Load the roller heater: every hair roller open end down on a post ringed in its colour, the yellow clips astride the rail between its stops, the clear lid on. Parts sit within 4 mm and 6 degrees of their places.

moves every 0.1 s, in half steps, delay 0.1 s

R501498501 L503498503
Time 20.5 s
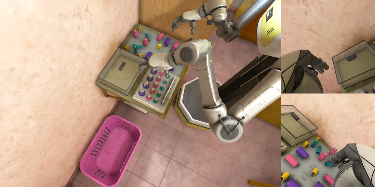C568 R570681428500600500404500528104t509490633i525612635m507613635r489613631e653692439 L520656342500600500596500472104t509510633i525388635m506387635r489387631e590654277

Re495500512
Re491500530 L503498500
hold
hold
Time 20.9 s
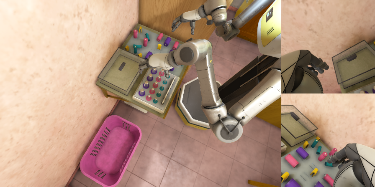C568 R570681428500600500404500528104t509490633i525612635m507613635r489613631e652692442 L520656342500600500596500472104t509510633i525388635m506387635r489387631e590654277

R504498501
hold
hold
hold
B500502500
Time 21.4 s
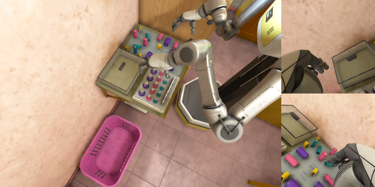C568 R570681428500600500404500528104t509490633i525612635m507613635r489613631e652692442 L520656342500600500596500472104t509510633i525388635m506387635r489387631e590654277

B501507499
B503514499
B504521498
B505528498
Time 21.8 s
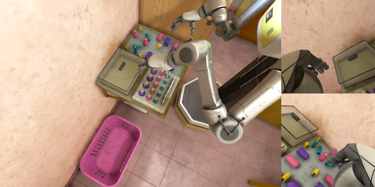C568 R569681426500600500404500528104t509490633i525612635m507613635r489613631e650692439 L519655340500600500596500472104t509510633i525388635m506387635r489387631e589654275

B507535497
B508541497
B509545496
B510550496
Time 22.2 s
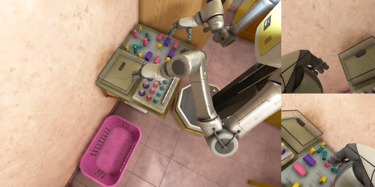C568 R562681413500600500404500529104t509490633i525612635m507613635r489613631e644692426 L512655327500600500596500471104t509510633i525388635m506387635r489387631e581654262

B511555495
B511558495
B512560495
B512563495
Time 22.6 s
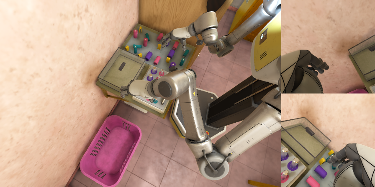C568 R551681394500600500405500530104t509490633i525612635m507613635r489613631e633692405 L499656308500600500595500470104t509510633i525388635m506387635r489387631e568654242

B512564494
B512564494
B513564495
B512563495
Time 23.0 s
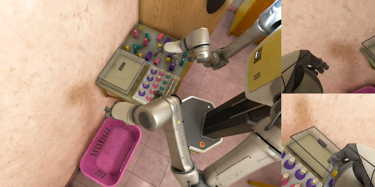C568 R538681370500600500405500532104t509490633i525612635m507613635r489613631e621692381 L485656286500600500595500468104t509510633i525388635m506387635r489387631e552654219

B512561495
B511559495
B511555495
B510551495
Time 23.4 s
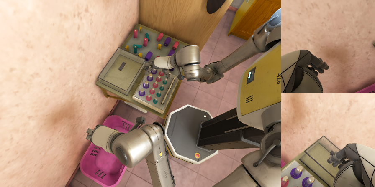C568 R525681348500600500406500534104t509490633i525612635m507613635r489613631e608692357 L471656264500600500594500467104t509510633i525388635m506387635r489387631e537654196

B509547496
B508541497
B507535497
L504496504 B506529498
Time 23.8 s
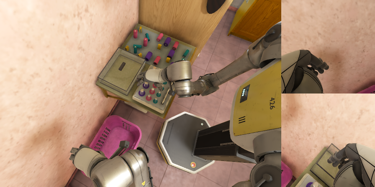C568 R515681331500600500406500535104t509490633i525612635m507613635r489613631e598692340 L459656248500600500594500465104t509510633i525388635m506387635r489387631e525654179

B504523498
B503516499
B502508499
hold
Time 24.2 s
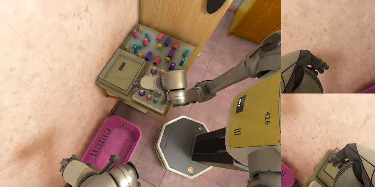C568 R510681323500600500406500535104t509490633i525612635m507613635r489613631e593692331 L454656240500600500594500465104t509510633i525388635m506387635r489387631e519654171

hold
hold
hold
hold
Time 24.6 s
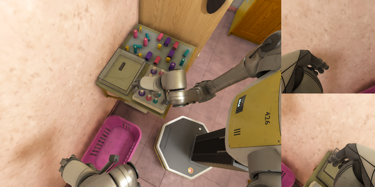C568 R510681323500600500406500535104t509490633i525612635m507613635r489613631e592692330 L454655241500600500594500465104t509510633i525388635m506387635r489387631e518654171

R501496499 L501494499
R503482503e499484501 L503480503e497484503
R504466504e499466501 L504464504e499466501
R504454504e497456500 L504452504e499456501
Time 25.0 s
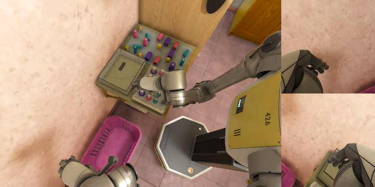C568 R509680322500600500406500535104t509490633i525612635m507613635r489613631e592690330 L453654240500600500594500465104t509510633i525388635m506387635r489387631e518653171

R504452501e493456499 L504450501e497456503
R503456500e494458500 L503456500e499460501
R503466500e503462503 L503466500e503464500
R501484501e504476501 Le504480501
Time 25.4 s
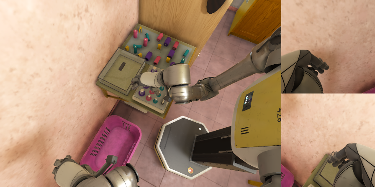C568 R510670323500600500406500535104t509490633i525612635m507613635r489613631e591681330 L453644240500600500594500465104t509510633i525388635m506387635r489387631e518643171

hold
L503498503
hold
hold
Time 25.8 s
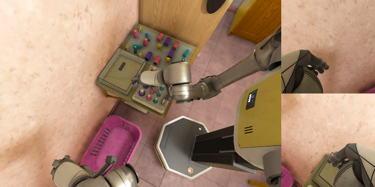C568 R510668323500600500406500535104t509490633i525612635m507613635r489613631e592678330 L454642240500600500594500465104t509510633i525388635m506387635r489387631e518641171

hold
R502504515503500500500
R500520557508502497500e509504519
R499542613517504494500e526508534
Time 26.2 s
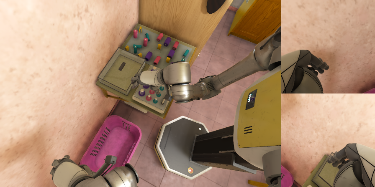C568 R509668324500600501406500535104t509490633i525612635m507613635r489613631e593678331 L453642240500600500594500465104t509510633i525388635m506387635r489387631e518641171

R506562671527506492500e542510555
R524572725536506487500e557510571
R554570764542506481500e566506579
R586558779546506480500e574500582
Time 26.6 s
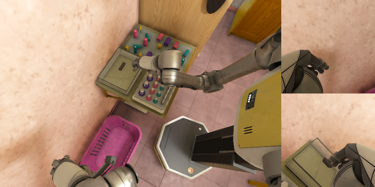C568 R511681360509598519408500539104t509490633i525612635m507613635r489613631e601680342 L453642240500600500594500465104t509510633i525388635m506387635r489387631e518641171

R608536773547506478500e576496577
R617514740542506478500e568490568
R607498691535504480500e556488554
R581492628526502486500e538490535
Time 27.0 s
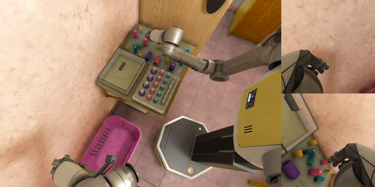C568 R533689418526585547410504543104t509490633i525612635m507613635r489613631e617679359 L454642240500600500594500465104t509510633i525388635m506387635r489387631e518641170

R544492565515502492500e519496518
R516496521
hold
hold
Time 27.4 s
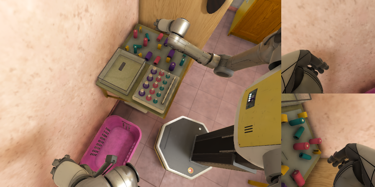C568 R544688436532577556411505545104t509490633i525612635m506613635r489613631e622678364 L454642240500600500594500465104t509510633i525388635m506387635r489387631e518641171

R501498499
hold
hold
R503496500
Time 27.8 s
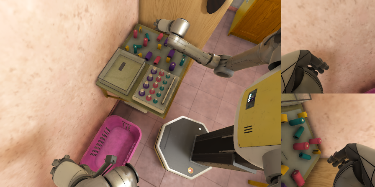C568 R544688436532576556411505545104t509490633i525612635m506613635r489613631e622678363 L454642240500600500594500465104t509510633i525388635m506387635r489387631e518641171

hold
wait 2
Rm500499500
Ri498500500m499487501r500493501
Ri495500500m499454486r499465497
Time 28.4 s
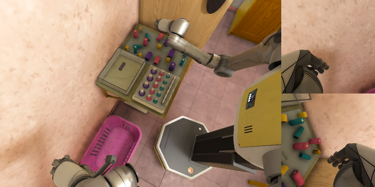C568 R544688436532576556411505545104t509490633i525612635m506612635r489613631e622678363 L453642240500600500594500465104t509510633i525388635m506387635r489387631e518641171

Ri493500500m499443464r499436470
Ri494500499m501456452r500443450
Ri497500500m501482466r500473449
Ri498502499m501495486r501495471
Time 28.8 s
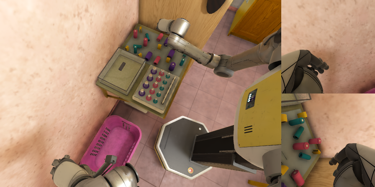C568 R544688436532576556411505545073t509490633i517610635m506549593r488544591e622678363 L453642240500600500594500465104t509510633i525388635m506387635r489387631e518641171

Rm500498493r501500490
Rm500500494r501500497
hold
hold
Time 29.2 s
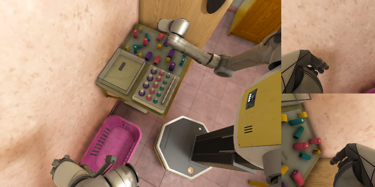C568 R544688436532576556411505545073t509490633i516612634m506547581r489543572e622678363 L453642240500600500594500465104t509510633i525388635m506387635r489387631e518641171

Rr500500499
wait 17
R506506497t501505501i500493502
R510512493499500501500t501508501i500489502
R514522485494500503500t502510501i500487501
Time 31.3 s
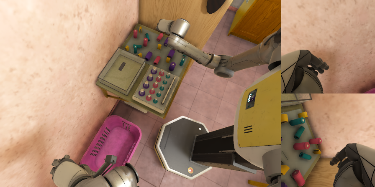C568 R544689436532577556411504545068t509493634i516608635m506547580r489543571e623678363 L453642240500600500594500465104t509510633i525388635m506387635r489387631e518641171

R518532481493500505500t502510500i500489500
R524550473490500507500t502509499i500491499
R531568463486500509500t501509500i500491500
R535578459484500512500t501509500i500491500
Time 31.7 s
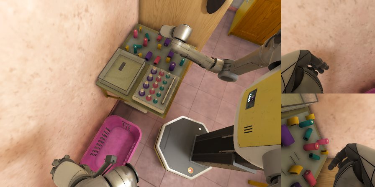C568 R548698430529581551411503545047t511506634i516593635m506547580r489543571e628680358 L453642240500600500594500465104t509510633i525388635m506387635r489387631e518641171

R536580457482500514500t502510500i500495500e559500465
R536580460481500512500t501508500i500496500e564494483
R534576463482500511500t500502500i500497500e551496479
R527562473485502511500t500501500e533498476
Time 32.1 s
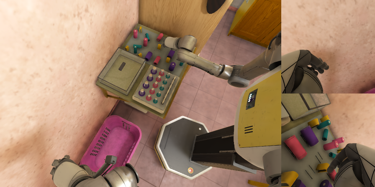C568 R555716421521589539410502545033t513517634i516585636m506547580r489543571e641680349 L454642240500600500594500465104t509510633i525388635m506387635r489387631e518641171

R519546482488502508500t500501500
R511534488492500506500t500502500i501495500
R507526493495500506500t500513498i501485497m500500498r500501498
R506518497t499500500i500500499m500499500r500501500
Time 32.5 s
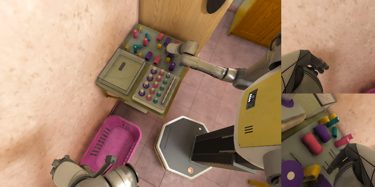C568 R558726417516593532411500545029t513518634i517581636m506547580r489543571e646680345 L453642240500600500594500465104t509510633i525388635m506387635r489387631e518641171

R503512500t499497500i499506500m500500501r500500501
R501506501
hold
hold
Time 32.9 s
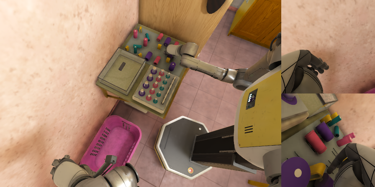C568 R559729417516594531411500545031t513518634i516583635m507547580r489544572e647680344 L453642240500600500594500465104t509510633i525388635m506387635r489387631e518641171

R503500500t500503500i500499500
R503504500t501505500i500496500
hold
R500502500t501504500i500496500
Ri500496500
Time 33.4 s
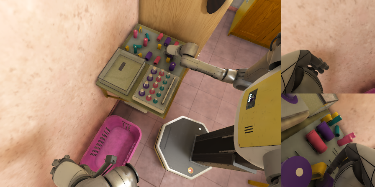C568 R559730417516594531411500545025t514522634i516580635m507547580r489544572e647680344 L453642240500600500594500465104t509510633i525388635m506387635r489387631e518641171

Rt501503500
Rt501503500i500497500
Rt501503500i500497500
R503498500t501503500i500497500
R503496500t500501500i500499500
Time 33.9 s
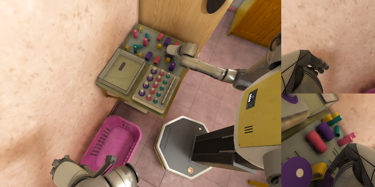C568 R558730416516594531411500545020t514526634i517576635m507547580r489544572e646680344 L453642240500600500594500465104t509510633i525388635m506387635r489387631e518641171

R503492500t500507499i500493499m500500498r500500498
R501484501497500500500t501513497i502487497m500500496r500500497
R501472501496498502500t501515496i502485496r500500497
R501462501493498502500t501516496i502485496m500500497r500500497
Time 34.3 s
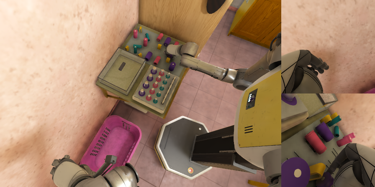C568 R559728416516594530411500545018t515527634i517575635m507547578r489544570e647680345 L453642240500600500594500465104t509510633i525388635m506387635r489387631e518641171

R500448497482498505500t501515496m500500497r500500497
R493436493471496508500t501515497m500500497r500500497
R487436485465494511500t501515497m500500497r500500497
R482442478465494511500t501515497m500500497r500501497
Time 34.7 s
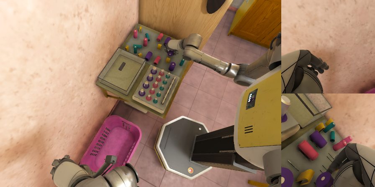C568 R558717415511598518410502543017t515527634i517575635m507547574r489544566e649678352 L453642240500600500594500465104t509510633i525388635m506387635r489387631e518641171

R478446474465494511500t501515496m500500497r500501497
R475454469464494510500t501515496m500500497r500501497
R470458464462494512500t501515496m500501497r500501498
R469464463464494513500t501515496
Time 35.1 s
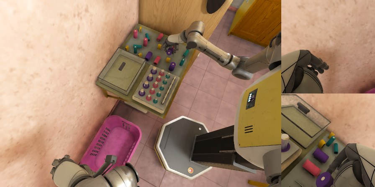C568 R552706408503600493408505538017t515528634i517575635m507547570r489545562e647676360 L453642240500600500594500465104t509510633i525388635m506387635r489387631e518641171

R469468463465496511500t501515496r500502499
R469472460464496510500t501515496
R467476459462494512500t501515496
R466478458464494513500t501515496
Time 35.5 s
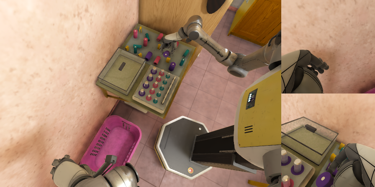C568 R545699399495594467406507533018t515528634i517575635m507548568r489547560e641676364 L453642240500600500594500465104t509510633i525388635m506387635r489387631e518641171

R466482458465494511500t501515496
R466486458465494511500t501515496e463508490
R465488455465496511500t501515496
R465490455465496511500t501515496
